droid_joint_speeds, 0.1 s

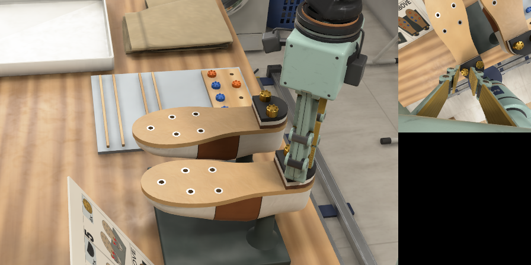R joints -10 5 131 0 44 45, 484 80 1076, 1 0 -100, -58 -82 -1, 29. Torso joints 45. Base. Camera 818 810 1737, -17 -77 -62, -98 18 5

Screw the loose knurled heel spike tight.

[0.02, -0.03, 0.03, 0.02, -0.03, -1.53, 0.84, 0.000, 0.000, 0.000, 0.00]
